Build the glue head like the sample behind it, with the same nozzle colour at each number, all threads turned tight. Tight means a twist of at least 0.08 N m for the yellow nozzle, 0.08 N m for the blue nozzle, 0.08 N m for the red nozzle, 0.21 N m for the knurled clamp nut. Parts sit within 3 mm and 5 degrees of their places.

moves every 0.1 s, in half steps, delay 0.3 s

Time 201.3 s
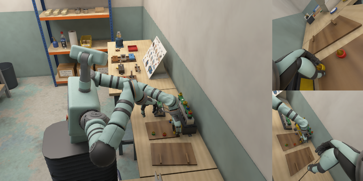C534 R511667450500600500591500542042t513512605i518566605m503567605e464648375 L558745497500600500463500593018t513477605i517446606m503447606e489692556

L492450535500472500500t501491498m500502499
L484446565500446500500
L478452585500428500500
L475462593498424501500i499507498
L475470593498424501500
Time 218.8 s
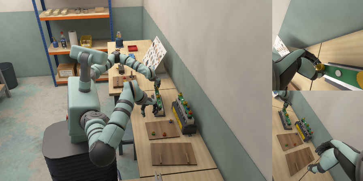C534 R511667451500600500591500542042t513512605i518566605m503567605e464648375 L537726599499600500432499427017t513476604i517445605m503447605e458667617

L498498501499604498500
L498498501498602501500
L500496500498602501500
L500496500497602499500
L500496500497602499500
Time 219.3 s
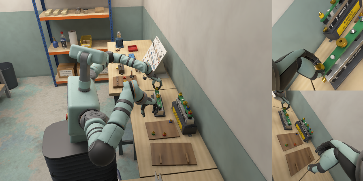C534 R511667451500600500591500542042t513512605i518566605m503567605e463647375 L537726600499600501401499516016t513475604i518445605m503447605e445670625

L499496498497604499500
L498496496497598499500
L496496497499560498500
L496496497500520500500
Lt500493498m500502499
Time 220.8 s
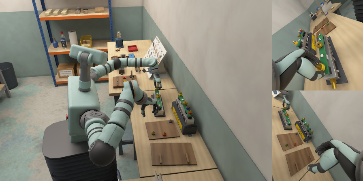C534 R511667451500600500591500542042t513512605i518566605m503567605e463647375 L537726599500600500449500586020t512478604i518444605m503446605e456681619

L497496499499406498500t500501500i500499500
L499496498499406498500t500502500
L499496498500406500500
L500496500500404500500
L499496503502402499500
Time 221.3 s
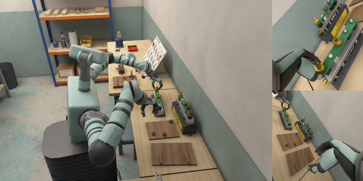C534 R511667451500600500591500542042t513512605i518566605m503567605e464647375 L537727600499600500401499515026t513480604i518441605m503441605e445672626

L498498501502404499500
L500496500502404499500
L500496500503406501500e568486453
L497496499501414502500
L497496499501424502500m500499500
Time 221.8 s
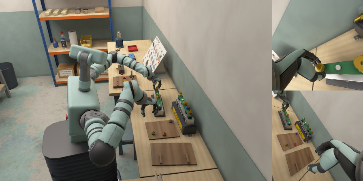C534 R511667451500600500591500542042t513512605i518566605m503567605e464647375 L537727599500600499427500432028t513481604i518441605m503441605e453668621

L497494499503440501500
L497496499501458502500
L497496499500474500500
L498496501500486500500
hold
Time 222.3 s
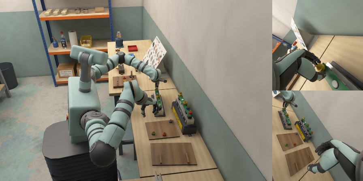C534 R511667451500600500591500542042t513512605i518566605m503567605e464648375 L537726599500600500488500401028t513481604i518441605m503440605e468665609

hold
hold
Lt500497500i500505500m500504500
hold
Li500505500m500504500
L497498499500502500500t500497501i500504500m500504501
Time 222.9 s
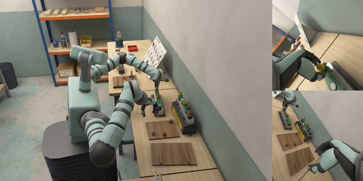C534 R511667451500600500591500542042t513512605i518566605m503567605e464648375 L537726599500600500497500400028t513481604i518441605m503440605e470664607

L497498499500504500500i499500500m500504501
L497498499500506500500t500497500i500500499m500504500
L498498501500512500500t500499500i500502500m500501500
L498496501500524500500t500495499i500506499m500501499
L497496499500556500500t501491497i500509498m500502498
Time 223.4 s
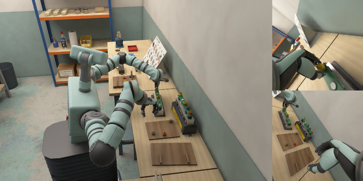C534 R511667451500600500591500542042t513512605i518566605m503567605e464648375 L537726599500600500495500400019t513477605i518445606m503446606e470664607

L496498500499586498500t501488496i500509497m500504498
L496498502499600498500t501490497
L496498502500602500500t500490497i499510497m501504499e431518550
L496496502500602500500
L498498501498604501500
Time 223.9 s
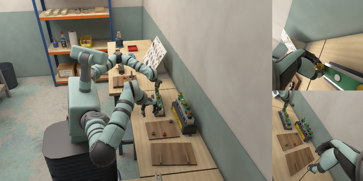C534 R511667451500600500591500542042t513512605i518566605m503567605e464648375 L537727599500600500447500415015t514475604i518446605m503448605e462667615

L497498499497604499500
L496496500497604499500
L496496502497602499500
L498498501497602499500
L498496501499602498500
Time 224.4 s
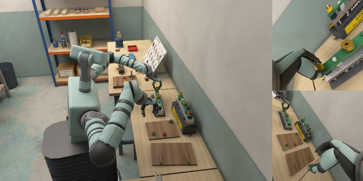C534 R511667451500600500591500542042t513512605i518566605m503567605e464648375 L537727599499600501400499497015t513475604i518446605m504448605e446671625

L498496501497602499500
L500496500498604501500
L499496498498598501500
L497496499498560501500
L497496499500520500500
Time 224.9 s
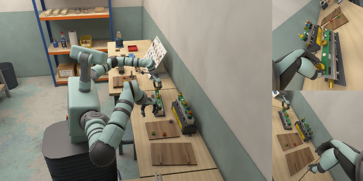C534 R511667451500600500591500542042t513512605i518566605m503567605e464648375 L537727600500600500441500581015t514475604i518446605m504448605e451680623

hold
Lt499492498i499509498m500503499
Lt499495499i499506498m500502499
L497496499500498500500t500498500i500502500m500501500
L497496499500492500500t501500500i500499500m500499500
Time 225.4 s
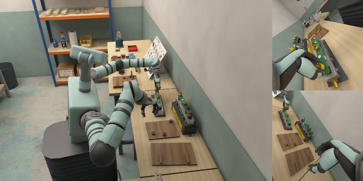C534 R511667451500600500591500542042t513512605i518566605m503567605e464648375 L537727599500600500474500597015t514475604i518446605m504448605e461683616

L498496501500472500500t500501500m500498500
L498498501500452500500t500501500i500498500m500498500
L496498500500430500500t500502500i500498500m500497500
L496496500500414500500t500503500i500496500m500496500
L497496499500406500500m500496500
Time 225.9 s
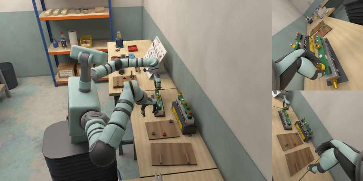C534 R511667451500600500591500542042t513512605i518566605m503567605e464648375 L537727600500600500460500592019t514477604i518444606m503447605e459682618

L497496499499406498500m500496500
L497496499499406498500t499502500
L499496498499406498500
L499496498499406498500e517472490
L499498498500404500500
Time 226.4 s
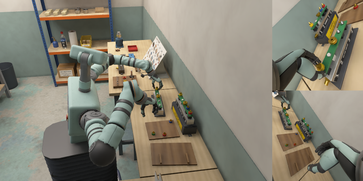C534 R511667451500600500591500542042t513512605i518566605m503567605e464648375 L537727600499600501405499532026t514480604i518440606m503441605e445675626

L500496500500404500500
L498498501502404499500
L498496501502404499500
L500496500501406502500
L499496498501414502500
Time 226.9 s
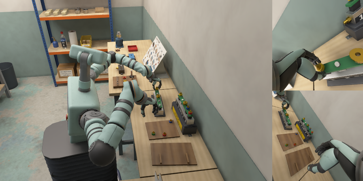C534 R511667451500600500591500542042t513512605i518566605m503567605e464647375 L537727599500600499416500446028t513481604i518440606m503440605e450669623

L497496499503424501500
L497496499501440502500
L497496499501458502500
L497496499500474500500
L498498501500486500500
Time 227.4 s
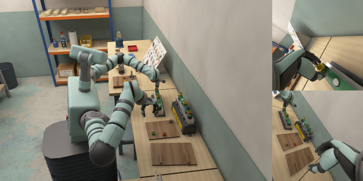C534 R511667451500600500591500542042t513512605i518566605m503567605e464647375 L537727599500600500480500402028t513481604i518440606m503440605e466666612

L496498502
L496498502500498500500
hold
hold
Lt500497500i500505499m500503500
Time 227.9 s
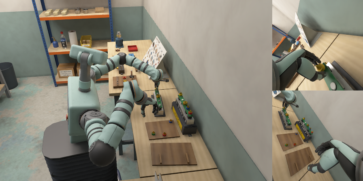C534 R511667451500600500591500542042t513512605i518566605m503567605e464647375 L537726599500600500497500400028t513481604i518440606m503440605e470665607

L497496499500502500500t500495500i500507499m500505500
Lm500505500
L498498501500502500500t500496500i500504500m500505500
L498498501500502500500t500501500i499500500m501500500
L497496499500504500500t500496499i499503499m500500499
L497496499500512500500t501491497i499505498m500501499
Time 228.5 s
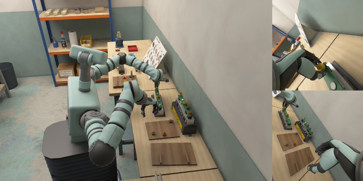C534 R511667451500600500591500542042t513512605i518566605m503567605e464647375 L537726599500600500497500400020t513477604i518445605m503445605e470665607

L498498501500526500500t501490497i500507498m500502499
L498498501499556498500t500494499i500505499
L496498502499586498500t500494499i500506499
L496498502500600500500t501493499m500502500e433518555
L498498501500602500500t501491498i500507498
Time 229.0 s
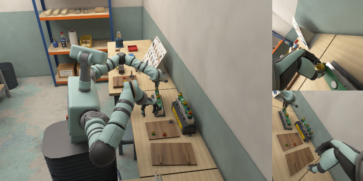C534 R511667451500600500591500542042t513512605i518566605m503567605e464647375 L537727599500600500486500401017t513476604i517446605m504447604e468666609

L498498501498604501500t500490497i500508497
L498498501498604501500m500502499
L497498499497604499500t500489497i499510497m500503499
L497498499497602499500t501489497
L498498501499602498500
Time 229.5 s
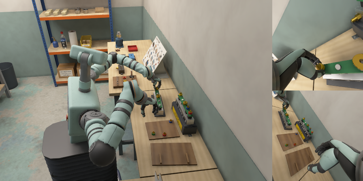C534 R511667451500600500591500542042t513512605i518566605m503567605e464648375 L537727599499600500413500450016t513475604i518446605m504447605e451670622

L498498501497602499500
L500498500498602501500
L499498498498604501500
L499496498497604499500
L499496498497596499500
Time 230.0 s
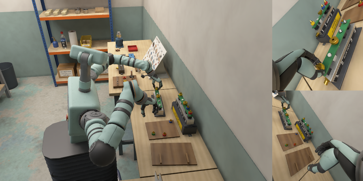C534 R511667451500600500591500542042t513512605i518566605m503567605e464648375 L537727600500600501410499544015t513474604i518446605m503448605e446675625

L496496497500560500500
hold
hold
L497496499500500500500
hold
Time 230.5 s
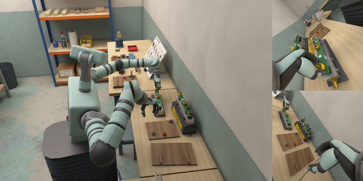C534 R511667451500600500591500542042t513512605i518566605m503567605e464648375 L537727600500600499473501596015t513475604i517446605m503448605e461683616

hold
L497496499500496500500t500492498i500507498e502492499
L497496499500490500500t500497500i500502500m500501500
L497496499500474500500t500501500i500499500m500499500
L497496499500452500500i500498500m500498500
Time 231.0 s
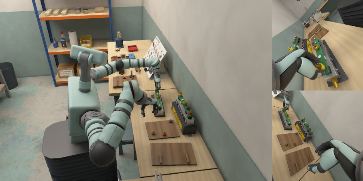C534 R511667451500600500591500542042t513512605i518566605m503567605e464648375 L537727600500600500474500597015t513475604i517446605m503448605e462683615

L497498499500430500500t500501500i500498500m500498500
L496498500500414500500t501501500i500497500m500497500
L496496500502406499500t501504500i500496500m500496500
L497496499499406498500t501503500
L499496498499406498500m500497500
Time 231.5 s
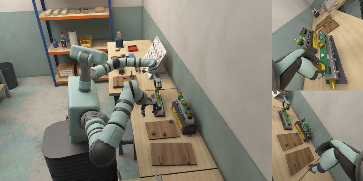C534 R511667451500600500591500542042t513512605i518566605m503567605e464647375 L537727599499600500442500581020t512477605i518444605m503446605e453680621

L499498498500406500500t500501500m500498500
L500496500500406500500m500498501
L500496500499404498500
L498496501501404497500m500499500e543488478
L498496501502404499500
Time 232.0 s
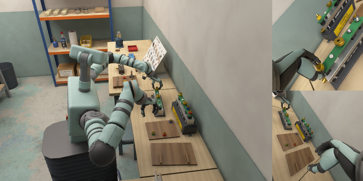C534 R511667451500600500591500542042t513512605i518566605m503567605e464647375 L537727599499600500400499506027t513480605i518440606m503442605e445671625

L500494500501404502500
L500494500501406502500
L497496499503414501500
L497496499503424501500
L497496499501440502500
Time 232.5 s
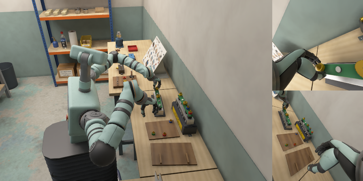C534 R511667451500600500591500542042t513512605i518566605m503567605e464648375 L537727600500600499433499425028t513481605i518440606m503440605e457667619

L497496499500458500500
L497498499500474500500
L497498499501486502500
L498496501500494500500
hold
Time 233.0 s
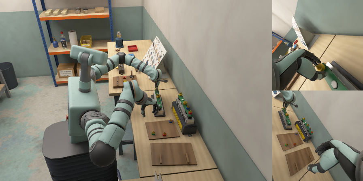C534 R511667451500600500591500542042t513512605i518566605m503567605e464648375 L537726599500600500491500400028t513481605i518440606m503440605e469664608

hold
Lt499497500i500504500m500502500
L497498499500502500500t499495500i500506500m500504500
Lt500495500i500506500m500504500
L498498501500502500500t500495500i500505500m500505500
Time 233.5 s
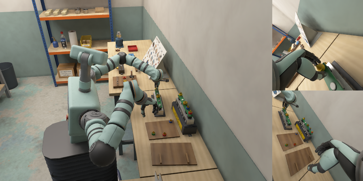C534 R511667451500600500591500542042t513512605i518566605m503567605e464648375 L537727599500600500498500400028t513481605i518440606m503440605e470664607

L498496501500502500500t500498500i500502499m500502500
L497496499500504500500t500496499i500504499m500500499
L497498499500512500500t501492498i500506498m500500499
L498498501500526500500t501490497i499509498m500501500
L496496502500556500500m500502500
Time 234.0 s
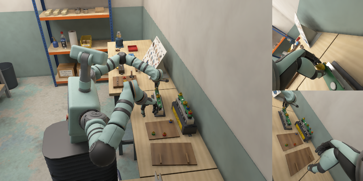C534 R511667451500600500591500542042t513512605i518566605m503567605e464648375 L537727599500600500496500400019t513477605i518445606m503446605e470664607

L496498502500586500500t500489497i499509498m500503500e446514549
L496498502499600498500i500510497m500503499
L496498502497604499500
L496498502498604501500t500489497
L496498502499604498500
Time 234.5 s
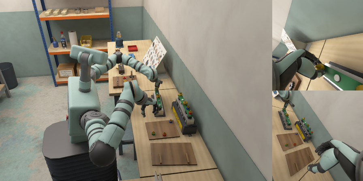C534 R511667451500600500591500542042t513512605i518566605m503567605e464647375 L537727599499600500447500415016t513475604i517446606m503446605e462666614

L496498502499604498500
L496498502499602498500
L499498503497602499500
L499496503498602501500
L499496503499602498500
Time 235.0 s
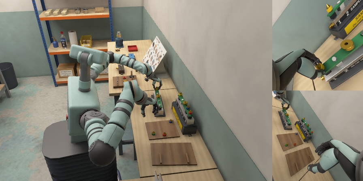C534 R511667451500600500591500542042t513512605i518566605m503567605e464647375 L537727599499600501400499497016t513474604i518446606m503446605e446670625

L500498500497604499500
L500496500498604501500
L500496500497596499500
L499496498497560499500
L497496499500522500500
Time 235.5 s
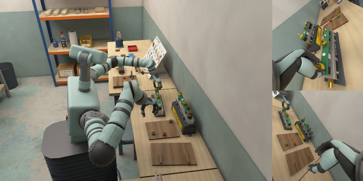C534 R511667451500600500591500542042t513512605i518566605m503567605e464647375 L537727600500600501441499581016t513474604i519446606m503446605e451679623

L497496499
hold
Lt499492498i499507498
L499496498500496500500t500497499i500502499m500501499
L499496498500490500500t500501500i500499500m500499500
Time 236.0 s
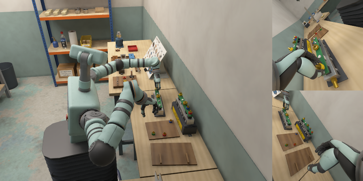C534 R511667451500600500591500542042t513512605i518566605m503567605e464647375 L537727600500600500474500597016t513474604i519446606m503446605e461682615

L497496499500474500500t500501500i500499500m500498500
L498496501500452500500t500501500i500498500m500497500
L498498501500430500500t500502500i500497500m500497500
L496498500500414500500t500505500i500495500m500495501
L496496500500408500500t500504500i499496500m500497501
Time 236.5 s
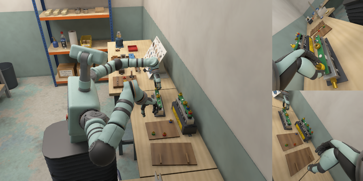C534 R511667451500600500591500542042t513512605i518566605m503567605e464647375 L537727600500600500460500592019t513477605i519445606m503445604e459682617

L497496499499406498500
L498496496499406498500m500499500
L499496498499406498500
L498496501500404500500
L498496501500404500500i500501500e533484485
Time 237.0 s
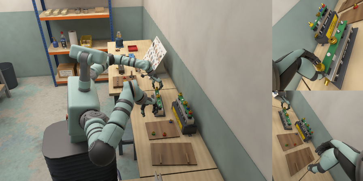C534 R511667451500600500591500542042t513512605i518566605m503567605e464647375 L537727600499600501405499532028t513481605i518440606m503441605e445675625

L500496500502404499500
L500496500502404499500
L500494500502404499500
L497496499501406502500e568486451
L497496499501414502500
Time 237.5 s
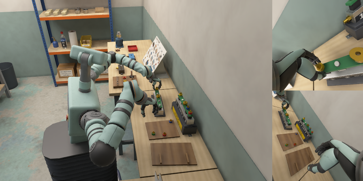C534 R511667451500600500591500542042t513512605i518566605m503567605e464648375 L537727600500600500416500446028t513481605i518440606m503440605e450669623

L497496499503424501500
L497498499503440501500
L500496500500458500500
L498496501500474500500
L496498500501486502500
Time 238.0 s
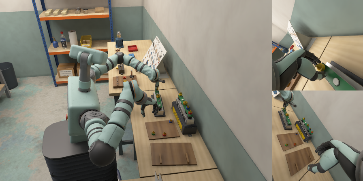C534 R511667451500600500591500542042t513512605i518566605m503567605e464647375 L537727599500600500480500402028t513481605i518441606m503440605e466666611

hold
L498496501500498500500
hold
hold
Lt500497500i500504500m500503500
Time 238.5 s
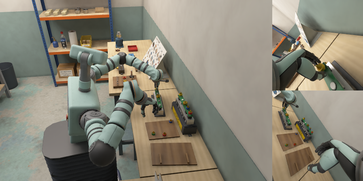C534 R511667451500600500591500542042t513512605i518566605m503567605e464647375 L537727599500600500497500400028t513481605i518441606m503440605e470664607

L497498499500502500500t500495500i500506500m500505500
Lt500495500i500507500
L498496501500502500500t500495500m500505500
L498496501500504500500t500498499i500503499m501500500
L498498501500506500500t500494498i500505498m500501499
L498496501499512498500t501489497i500508497m500501499
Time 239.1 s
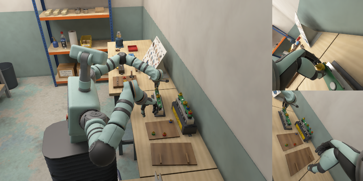C534 R511667451500600500591500542042t513512605i518566605m503567605e464647375 L537727599500600500497500400020t513477605i518445606m503444605e470664607

L497496499499524498500t501488497m500502499
L496498500500556500500t501488497i499509498m500503500
L498498501500586500500
L496496502500598500500i499510497
L496498502500602500500m500502499
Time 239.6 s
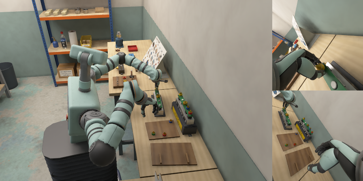C534 R511667451500600500591500542042t513512605i518566605m503567605e464647375 L537727599500600500486500401016t513476604i518447605m503447604e468665609

L498498501497604499500
L498498501497604499500e443508533
L497498499499604498500
L498496501500604500500
L498496501498602501500
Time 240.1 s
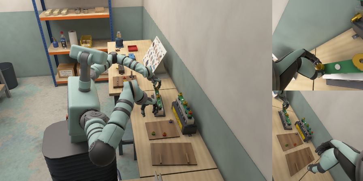C534 R511667451500600500591500542042t513512605i518566605m503567605e464647375 L537727599499600500414500450015t513475604i518446606m503448604e451670622

L498496501497602499500
L498496501497602499500
L498496501497604499500
L499496498498604501500
L498496496498596501500
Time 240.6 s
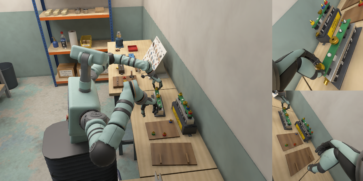C534 R511667451500600500591500542042t513512605i518566605m503567605e464648375 L537727600499600501410499544015t513475604i518446606m503448604e446674625

L496496497499560498500
L495496498500522500500t495490497i500512496
hold
hold
L500496500502496499500t496493498i500507498
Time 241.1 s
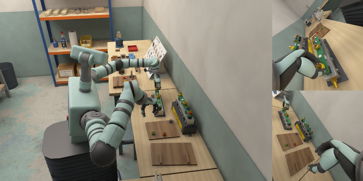C534 R511667451500600500591500542042t513512605i518566605m503567605e464648375 L537727600501600499473501596014t517474604i518446606m503449604e461683616

L500496500502490499500t499498500i500502500m500501500
L498496501500472500500t501500500i500499500m500499500
L498498501500454500500t500501500i499499500
L498498501500448500500t500501500i499498500m500498500
L498496501499446498500t500502500i500498500m500497500
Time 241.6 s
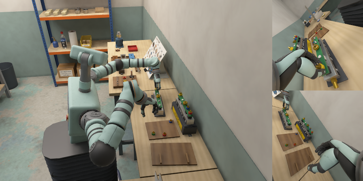C534 R511667451500600500591500542042t513512605i518566605m503567605e464648375 L537727599500600500471500596015t516475604i518447605m503447605e461682616

L497496499499444498500t500504499i500495499m500495500
L497498499498446501500t498505499
L497496499498452501500t497503500i500497500
L497496499499460498500m500498500
L497498499500472500500
